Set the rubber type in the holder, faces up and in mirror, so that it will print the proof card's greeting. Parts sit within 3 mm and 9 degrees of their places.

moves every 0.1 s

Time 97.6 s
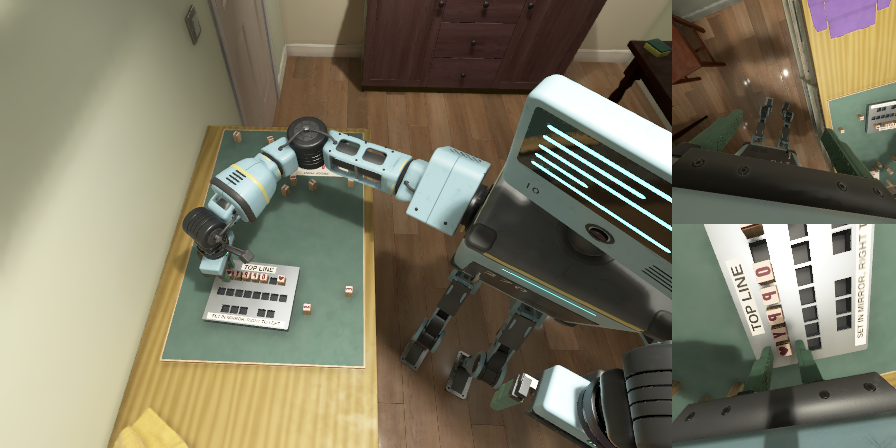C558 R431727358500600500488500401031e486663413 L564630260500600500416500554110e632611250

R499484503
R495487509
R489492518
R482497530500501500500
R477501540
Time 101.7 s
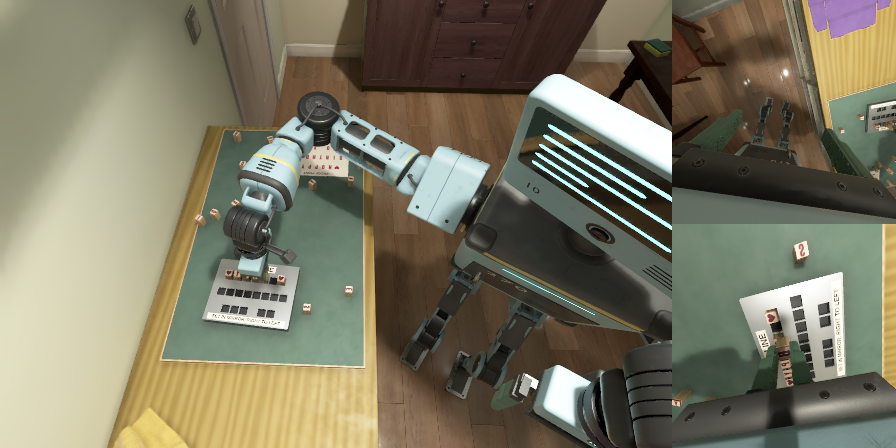C558 R459716350499600500487500401017e491652421 L564630260500600500416500554110e632611250

R534509472
R523508480
R513505489
R506503495
hold
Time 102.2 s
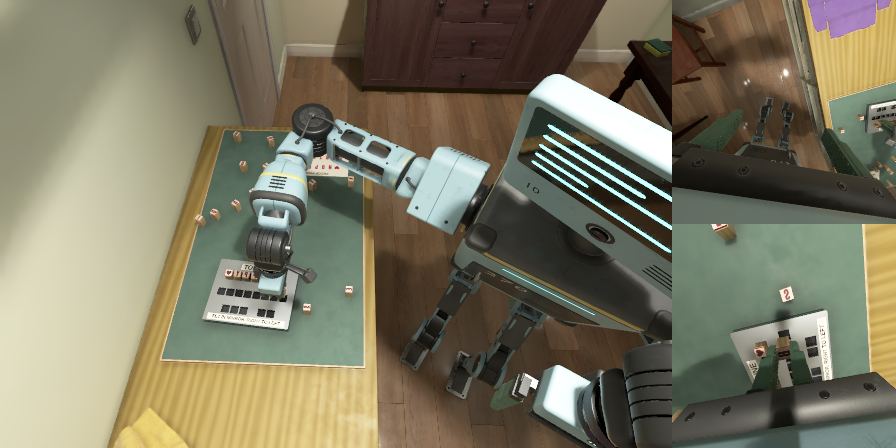C558 R468719342500600500487500401017e488657417 L564630260500600500416500554110e632611250

hold
hold
R500504500500499500500
R500508500
R500512500
R500514499
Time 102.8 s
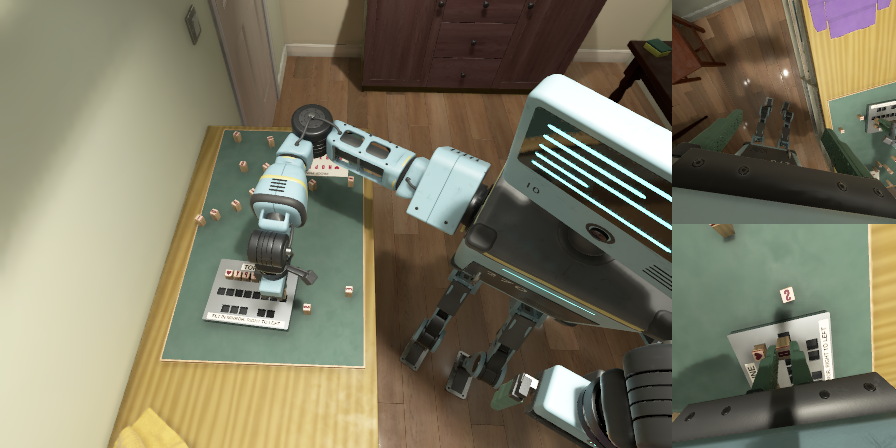C558 R468722342500600500488500401017e488658416 L564630260500600500416500554110e632611250

R500515499
R500515500
R500512500
R499508500
R499504500
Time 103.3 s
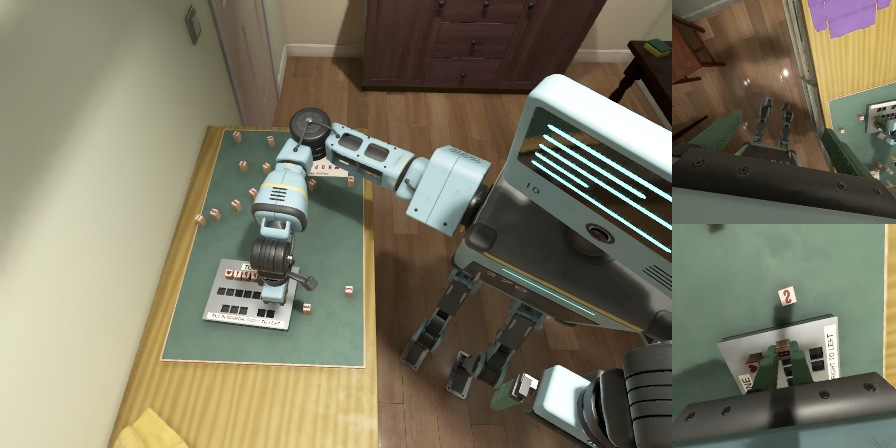C558 R468729342500600500488500401017e487659416 L564630260500600500416500554110e632611250

R500503501
hold
hold
R500503501501500500514
hold
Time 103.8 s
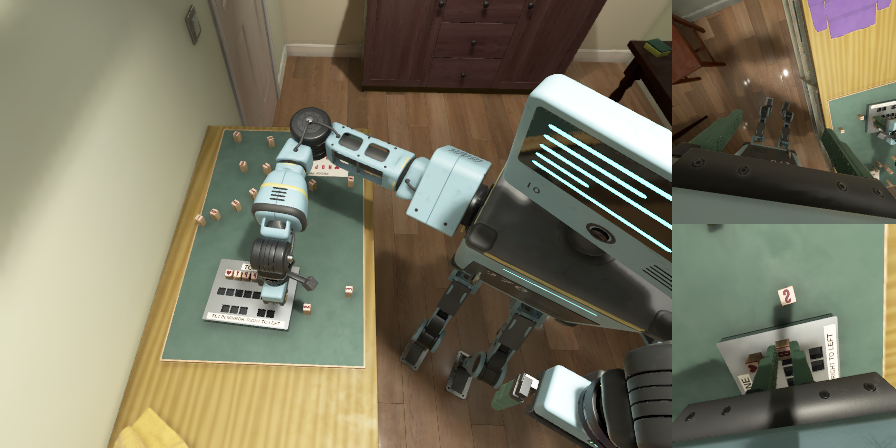C558 R468729342500600500488500401026e487659416 L564630260500600500416500554110e632611250

hold
R500500500
hold
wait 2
R500495500
R500490500
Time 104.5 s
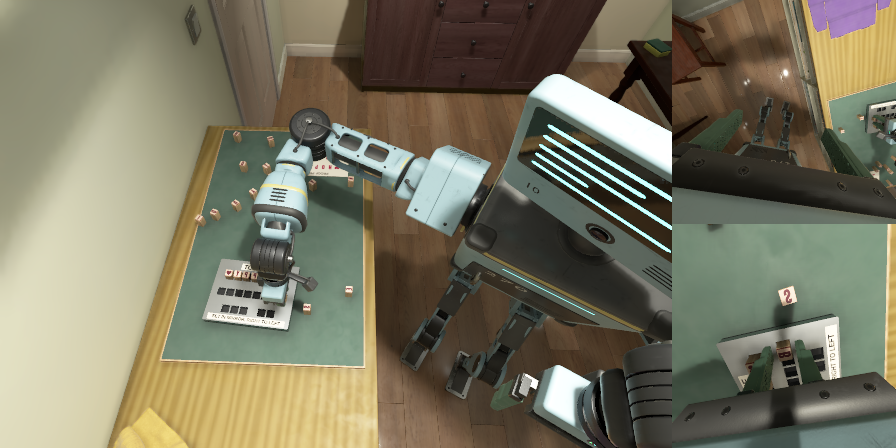C558 R468728342500600500488500401031e487659415 L564630260500600500416500554110e632611250

R500484502
R499481506500502500500
R497484517500506500500e510484514
R495489530500511500500e517475521
R492494546499517499500e526465527
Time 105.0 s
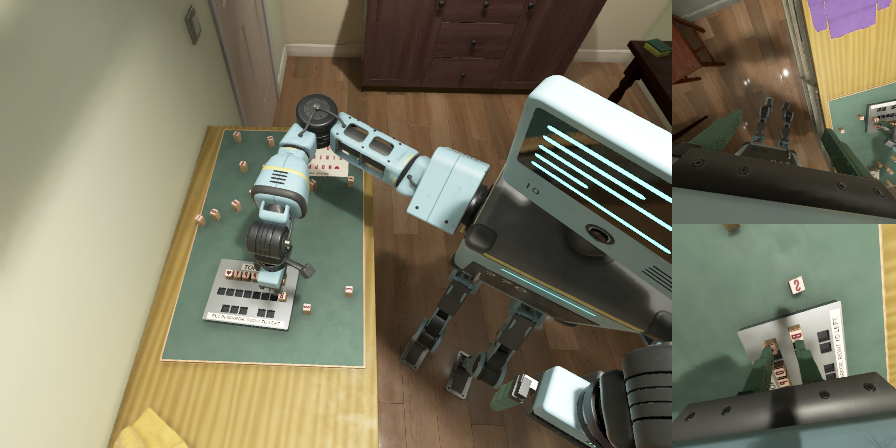C558 R466720350499600500479500402031e492651421 L564630260500600500416500554110e632611250

R490498558500522499500
R489500564500524500500
R488501565500524500500
R488500565500524500500
R488500566500525500500e529486517
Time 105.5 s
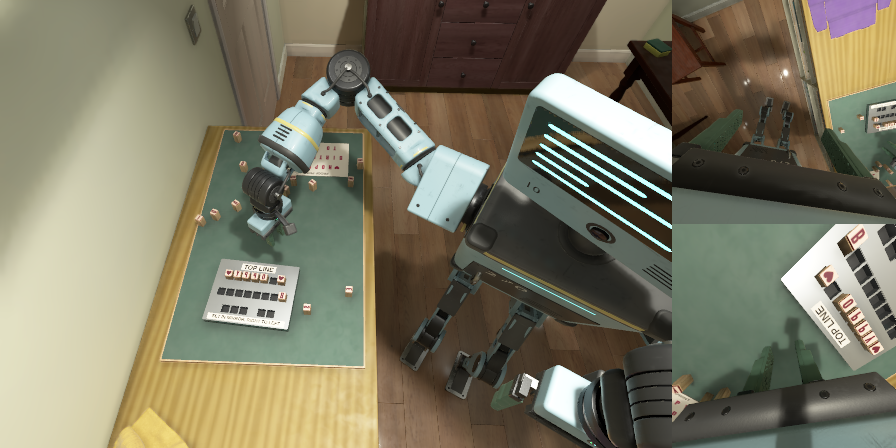C558 R461720384500600500439500421031e510633434 L564630260500600500416500554110e632611250

R488500566500525500500
R488501566500524500500
R488501566500524500500
R488502565500524499500
R489505562501523499500
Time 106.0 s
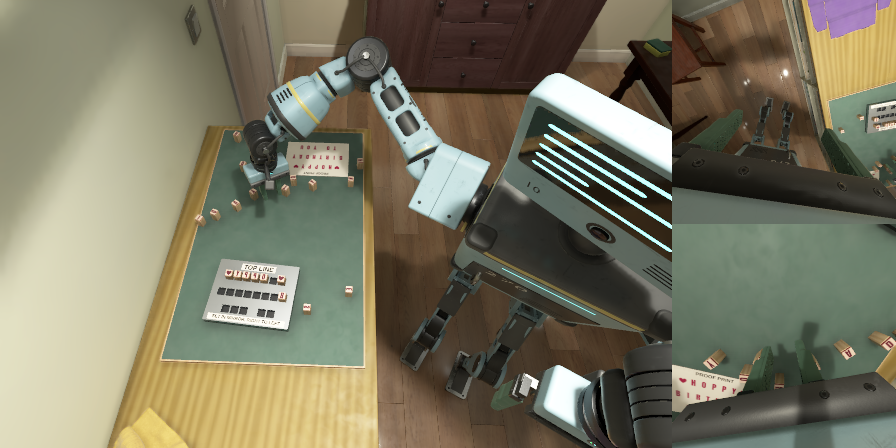C558 R455720421500600499409500458031e521631441 L564630260500600500416500554110e632611250

R490508557501521500500e502510505
R492508544500517500500e500512505
R495508530500511500500
R497505516501506500500
R498503506
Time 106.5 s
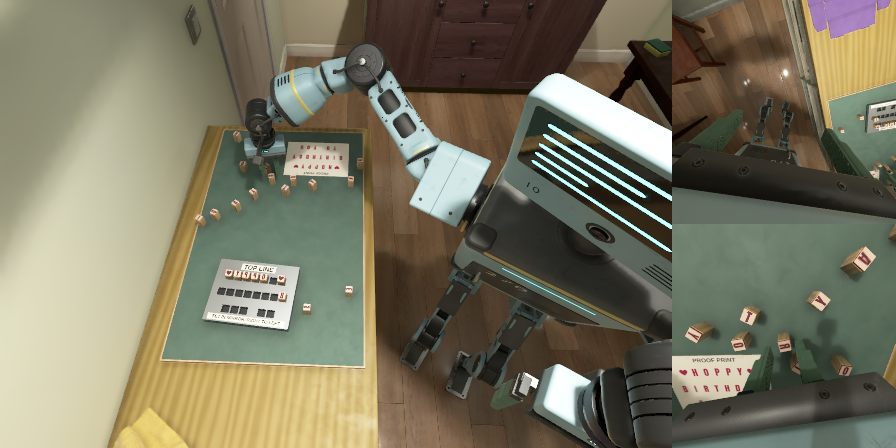C558 R452724442500600500401500483031e521635442 L564630260500600500416500554110e632611250

hold
hold
R500500500
hold
R500501500
R500504500
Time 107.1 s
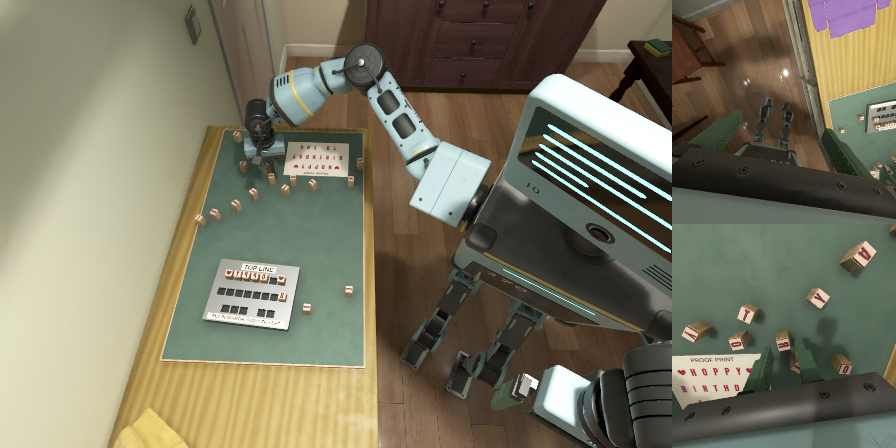C558 R451725442500600500401500484031e520636442 L564630260500600500416500554110e632611250

R500508500
R501511500
R500512500
R500510500
R500507500
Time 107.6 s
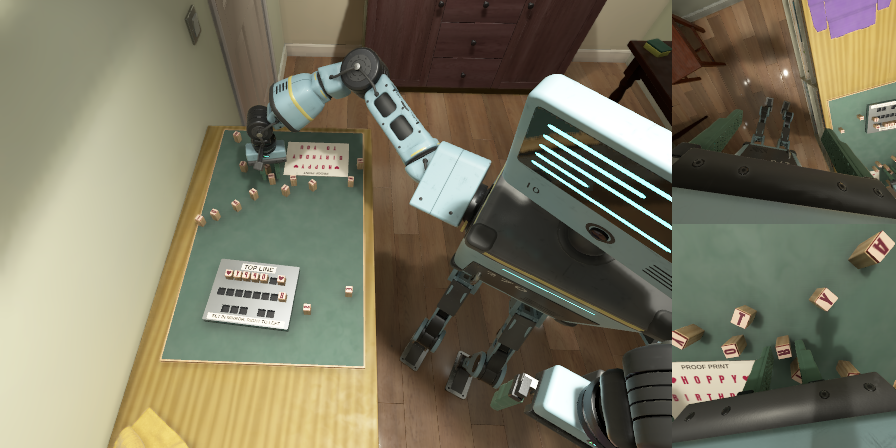C558 R451730443501600500401501484031e519638442 L564630260500600500416500554110e632611250

R500503500
hold
R500500500500500501469
hold
hold
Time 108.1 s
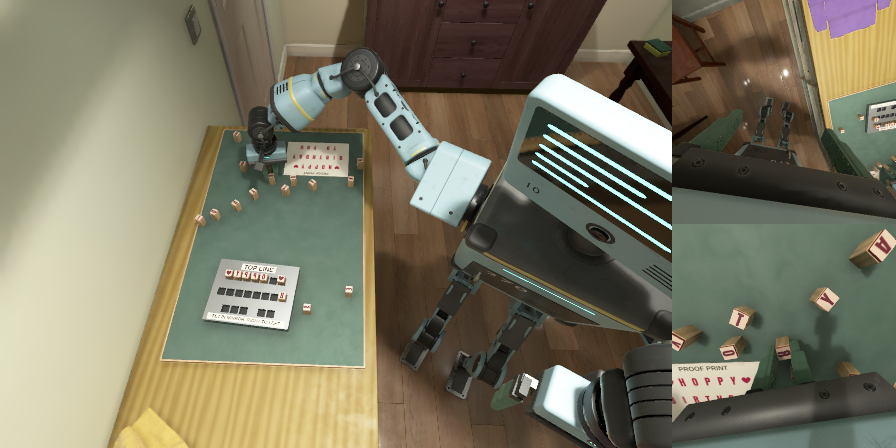C558 R451731443499600500401500484018e519638442 L564630260500600500416500554110e632611250

hold
hold
hold
R500494500
R500487499
R501479497500502500500
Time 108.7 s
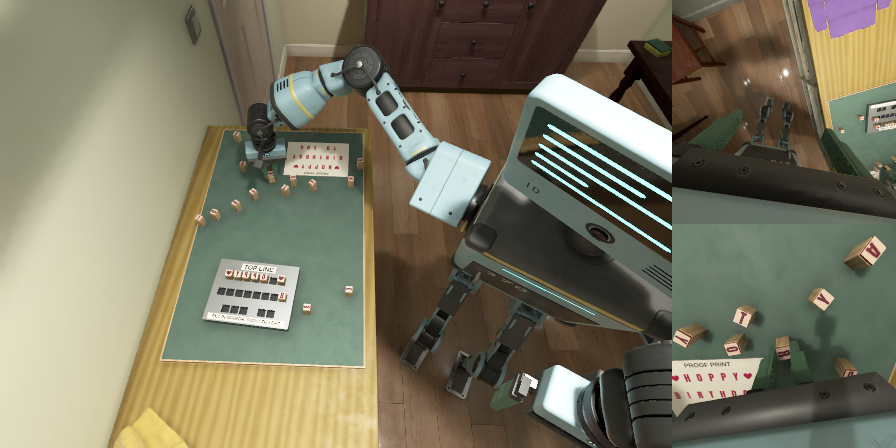C558 R451727442499600500401500484017e520636442 L564630260500600500416500554110e632611250

R501474491500505499500
R501473479500511499500
R502476465500518500500e502482492
R503483451500526500500
R504490442499531499500
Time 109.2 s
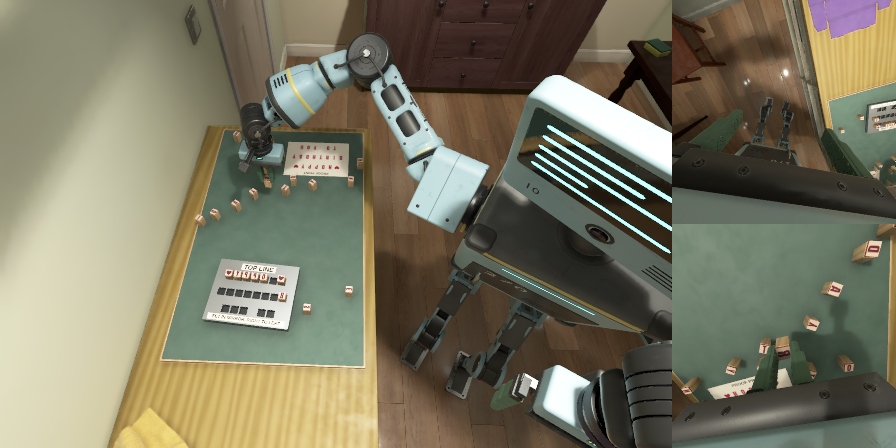C558 R452715427500600501401499512017e521627438 L564630260500600500416500554110e632611250

R504496438499534499500
R503499436499535500500
R504500436499535500500e480489477
R504500437499535500500
R504500437499535500500
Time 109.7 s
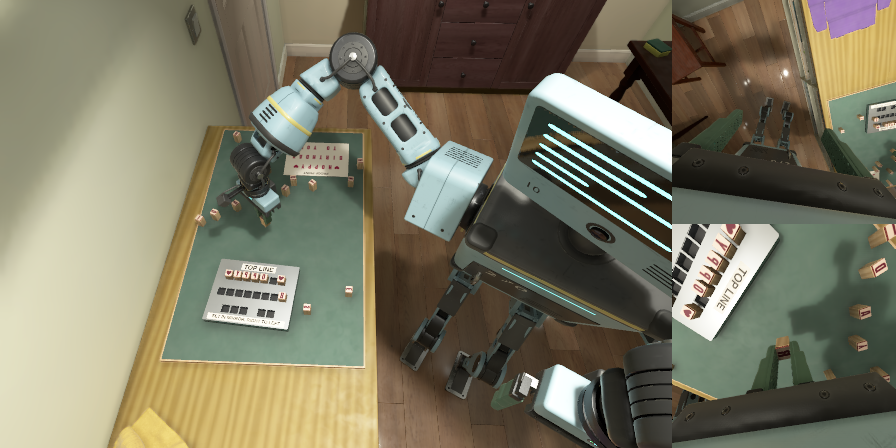C558 R454714389500600500433499574017e511618425 L564630260500600500416500554110e632611250

R504501436499535499500
R503501436500535499500
R504502437500534500500
R504504440499533500500
R503505445499530500500
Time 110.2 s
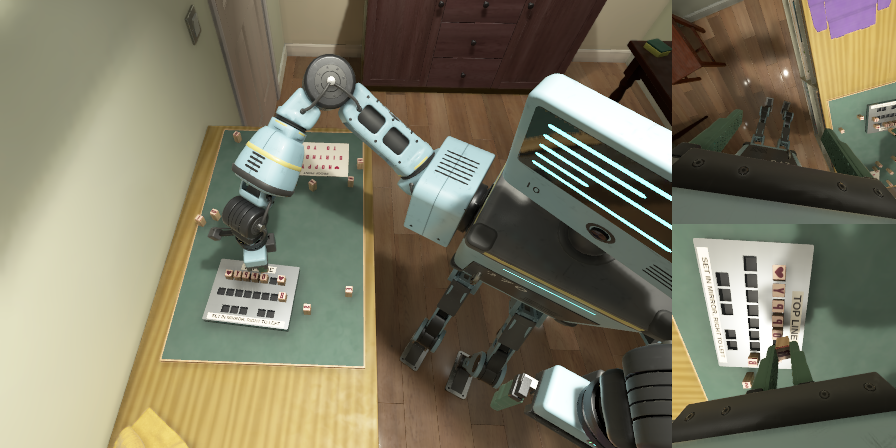C558 R456716355500600501490499600017e498616405 L564630260500600500416500554110e632611250

R502507457499524500500
R501507471499517500500
R500505484499509500500
R500502493500504500500
hold
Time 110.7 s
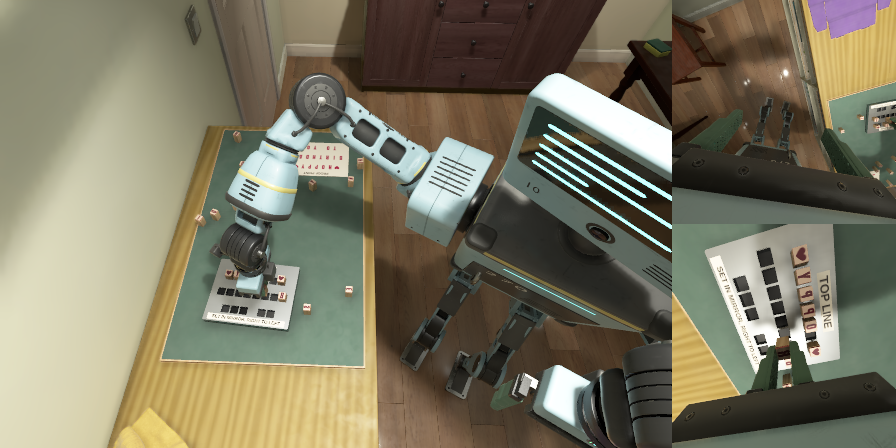C558 R456719343500600500513500599017e493617393 L564630260500600500416500554110e632611250

hold
hold
R499504501
R498508501
R499512501
R499514500
